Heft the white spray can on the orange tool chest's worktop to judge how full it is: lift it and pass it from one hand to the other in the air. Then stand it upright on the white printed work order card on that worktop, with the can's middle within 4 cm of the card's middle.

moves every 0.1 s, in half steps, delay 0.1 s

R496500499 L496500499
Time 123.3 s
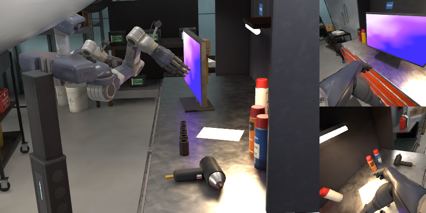C518 R519596705568561541540517410096t515488623i521606624m504606625r487607622l472604602e459606769 L445625804552579467447499415096t515512623i521394624m504394625r487393622l472396602e356614853

R496504499 L496504499
R497514500e500514500 L497514500e500514500
R496526502e500530500 L497528500e500530500
R496538502e500542500 L497540500e500542500
R497548500e499548502 L497550500e500548500
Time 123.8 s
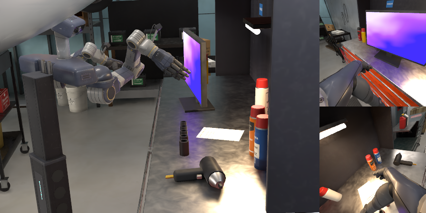C518 R519600705568561541540517410096t515488623i521606624m504606625r487607622l472604602e459609769 L445630804551579467447499415096t515512623i521394624m504394625r487393622l472396602e356617853

R496558499e499554502 L497558500e497552500
R496554499e499552502 L496554499e497550500
R496544499e500546500 L496544499e500546500
R496542499e500544500 L494542501e500544500
R496544499e500544500 L497544500e500546500
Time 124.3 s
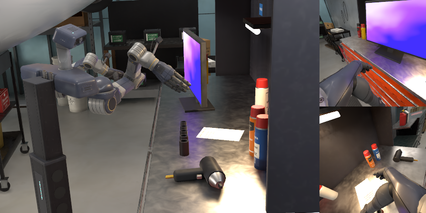C518 R519614704568561541540517410096t515488623i521606624m504606625r487607622l472604602e459623769 L445644804551579467447499415096t515512623i521394624m504394625r487393622l472396602e355630853

R497546500e500546500 L497546500e500546500
R497544500e500546500 L497546500e500546500
R496542499e500544500 L497544500e500544500
R496536499e501540498 L496538499e500542500
R494528501e501534498 L496528499e503534500
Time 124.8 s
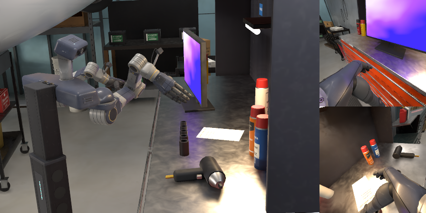C518 R519627704568561541540517410096t515488623i521606624m504606625r487607622l472604602e459635769 L445656804551579467447499415096t515512623i521394624m504394625r487393622l472396602e355643853

R496516499 L497516500
hold
R497500500
hold
hold
hold
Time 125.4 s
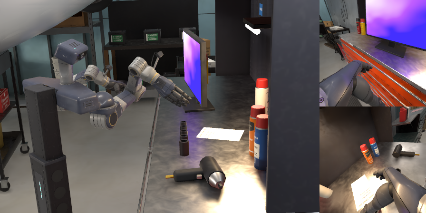C518 R519629705568561541540517410096t515488623i521606624m504606625r487607622l472604602e459640768 L445659804552579467447499415096t515512623i521394624m504394625r487393622l472396602e356647853

R518504509500498497500t500503501i500499500m500499500r500496500l500497501
R542506521499494494500t500513503i500493502m500496500
R568508531501490493500t500504501i500498501m500498500
R584508539502488491500t500499500m500498500
R595510545500488490500i500501500m500499500
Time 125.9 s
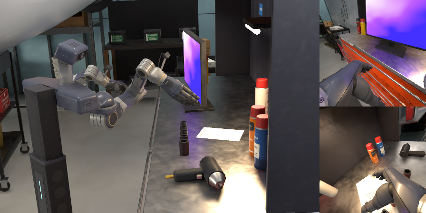C518 R531631710567558545546515412093t515495625i521602625m504604625r487603622l472601603e460643768 L445659804552579467447499415096t515512623i521394624m504394625r487393622l472396602e356647853

R599510545502486488500l500501500e515518494
R599510545502486488500e520516491
R599508545500486487500e527516486 L496500499
R602510545500486487500l500499501e527514486
R601510547502486488500
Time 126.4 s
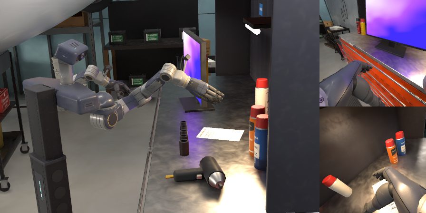C518 R559634723566552555558511420096t515492624i521602625m504603625r487603622l472602603e466648766 L445659804551579467447499415096t515512623i521394624m504394625r487393622l472396602e356647853

R601510547502486488500
R602510545500486487500
R602510545500486487500
R601508547502486488500
R593508543502488488500e541502461
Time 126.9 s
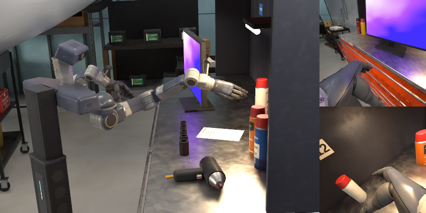C518 R587637736562546564570505429096t515492624i521602625m504603625r487603622l472601604e477651759 L445659804551579467447499415096t515512623i521394624m504394625r487393622l472396602e356647853

R581506536500490490500e539494460
R562502528500492490500
R542502521501494493500
R520500511
hold
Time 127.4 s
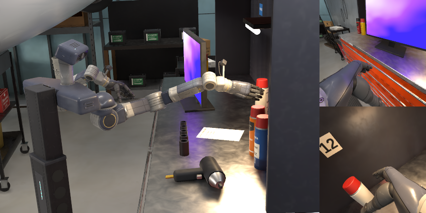C518 R606639744559541569576501435096t515492624i521602625m504603625r487603622l472601604e486650749 L445659804551579467447499415096t515512623i521394624m504394625r487393622l472396602e356647853

R497496500
hold
hold
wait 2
R494498498
R493498499
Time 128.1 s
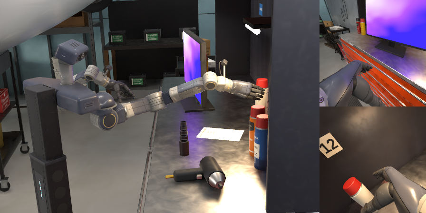C518 R606638744560541569576500435096t515492624i521602625m504603625r487603622l472601604e487650748 L445659804551579467447499415096t515512623i521394624m504394625r487393622l472396602e356647853

hold
hold
hold
R520508523
R542518546
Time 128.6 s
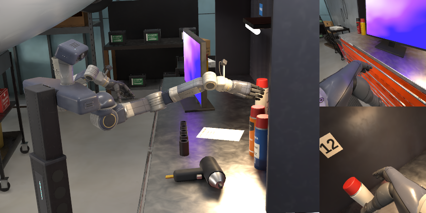C518 R606638745560541569576500435096t515492624i521602625m504603625r487603622l472601604e487650748 L445659804551579467447499415096t515512623i521394624m504394625r487393622l472396602e356647853

R552524559
R550522560t500504500i500498500m500496500r500496500l500497502
R537516547t500505500i500492500m500495500r500495500
R524510531t500505500i500496500m500495500r500495500l500497502
R508502516t500504500i500497500m500495500r500496500
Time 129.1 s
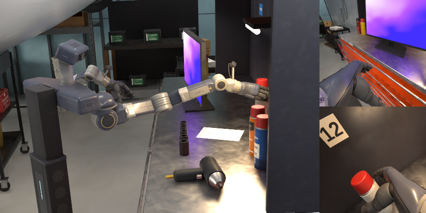C518 R619644759559541569576500435086t515496624i521596626m504599625r488598622l472599605e493649739 L445659804551579467447499415096t515512623i521394624m504394625r487393622l472396602e356647853

R499498504t500505501m500498500l501497501
Rt500512501i500494501m500497500
Rt500504500i500497500m500495500r500495500l500497501
R496500499i500498499m500495500l499494501
Rt500500499i500499499m500495500r500495500l499495501
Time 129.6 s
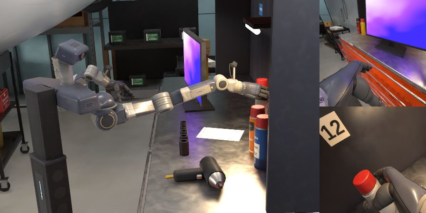C518 R620645760560541569576500435072t515505625i521592626m504592625r488593622l473590609e495648736 L445659804551579467447499415096t515512623i521394624m504394625r487393622l472396602e356647853

Ri500497500m500495500r500495500l499498500
Rt500503500i500495500m500495500r500495500l499501499
Rt500505500i500495500m500495500r500495500l499503498
Ri500496500m500495500r500495500l499503498
Rt500504500i500495500m499500500r500495500l499503498
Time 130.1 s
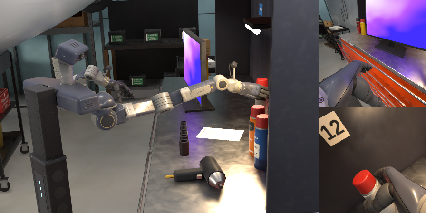C518 R620645760560541569576500435062t515509624i521587625m504585625r488585622l473582611e495648736 L445659804551579467447499415096t515512623i521394624m504394625r487393622l472396602e356647853

Rt500499500i500495500m500501500r500495500l499508498
Rt500507500i500497500m500498500r500499500
Rt501522497i500491499m500493499r500498500l500506498
Rt502535493i499484498m500490498r500496500l500501500
Rt502536492i499481498m500489498l500499500
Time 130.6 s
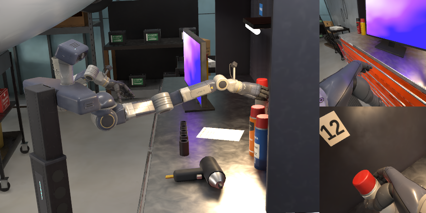C518 R620645760560541569576500435058t515512624i521585625m504585625r488583622l473589609e495648736 L445659804551579467447499415096t515512623i521394624m504394625r487393622l472396602e356647853

Rt502536491i499479497m501487498r500494499l500498501
hold
hold
Rm500487498
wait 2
Rl500501500
R493498499
hold
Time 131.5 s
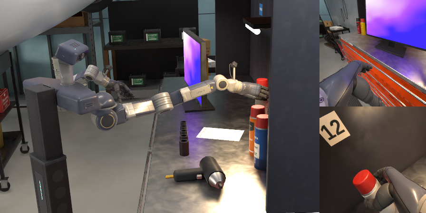C518 R620645760560541569576500435057t515512624i521584625m504584625r487582621l473588610e495648736 L445659804551579467447499415096t515512623i521394624m504394625r487393622l472396602e356647853

hold
hold
R491482498 L506494499497502498500t500497501i500501500m500501500r500504500l500503501
R485464493 L518486496494506495500t500487503i500507502m500504500
R466442481501502498500 L531476494491510493500t500496501i500502501m500502500
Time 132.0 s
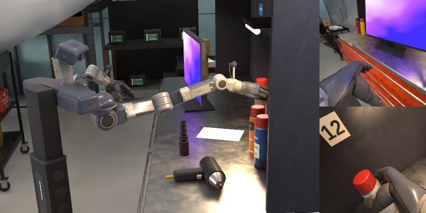C518 R620643760559541569576500435057t515512624i520584625m503584625r487582621l473588610e494648736 L447658804552578465446498416096t515510624i521396625m504394625r487396622l472398603e356648853

R444436468501504498500e466490552 L539468490487514490500t500501500m500502500
R420440459500506500500e452492567 L547462489486516486500i500499500
R402450453498508499500 L557458486484518485500l500499500
R392460453498508499500 L561458484481520485500
R391466454500510500500 L563458481481520485500
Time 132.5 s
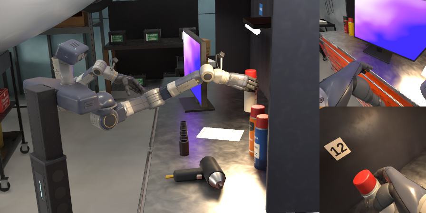C518 R601630750563541566572500431057t515512624i520584625m503584625r487582621l473588610e484646751 L460648800553567448434494425096t515508624i521397625m504397625r487397622l472398603e363652853

R389470460500512500500e441504552 L563458481481518485500
R385472465500512500500e435502550 L563460478481518485500l500501501
R382474472500512500500e438504543 L561462477481518485500
R382474478500512500500e435510540 L561462474481518485500
R380476487498514499500e429512538 L562462473482518484500
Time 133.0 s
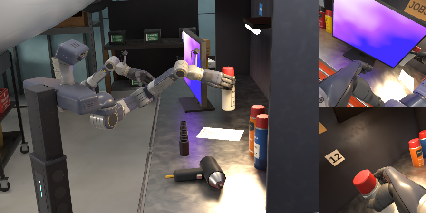C518 R572623740570540559564500423057t515512624i520584625m503584625r487582621l473588610e467648765 L479637794549550428420491440096t515508624i521398625m504397625r487397622l472398604e378656850

R380476494497514500500e428510532 L562464470484518485500
R379474504499516502500e424516529 L560468469483518486500
R380472512500516500500 L562468467481518485500
R382470526500516500500 L563468466481516485500
R386470535500518500500 L560472463481516485500
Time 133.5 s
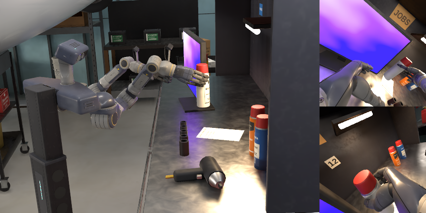C518 R541617740578541548552500415057t515512624i520584625m503584625r487582621l473588610e447652774 L497627784540531413410494457096t515508624i521398625m504397625r487397622l472399604e394660842

R398470542500516500500 L555474462484516485500
R411472544498514499500e448520505 L549478467486514486500
R432476541498512499500 L537484473487510490500
R452482531498508499500 L525490481492506494500
R474488517 L512494489495504496500
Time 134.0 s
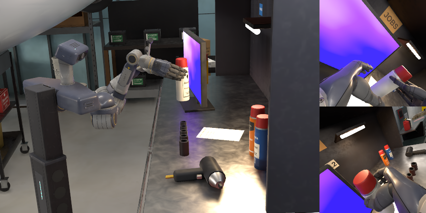C518 R519611750583541537541500409057t515512624i520584625m503584625r487582621l473588610e432659776 L510620775530515406405499470096t515508624i521398625m504397625r487397622l472399604e409663831

hold
R494494501501500498500
L494498501
hold
hold
hold
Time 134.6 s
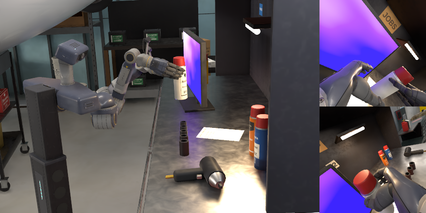C518 R517610752584541536540500408057t515512624i520584625m503584625r487582621l473588610e431659776 L511620775529513405404500471096t515508624i521398625m504397625r487397622l472399604e410663829

R496498502 L494498501
L492498501
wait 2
R496498499
hold
L500500487
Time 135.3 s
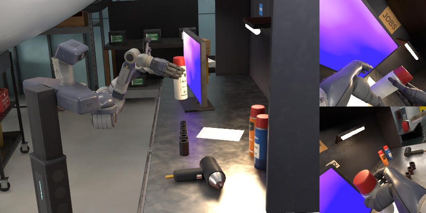C518 R517610752584541536540500408057t515512624i520584625m503584625r487582621l473588610e431659776 L511620775529513405404500471096t515508624i521398625m504397625r487397622l472399604e410663829

L509500456
L516502428
R496498499 L520502417
L519502421t500495500i500505500m500505500r500505500l500504502
Rt501536491i501479498 L513500442i500508500
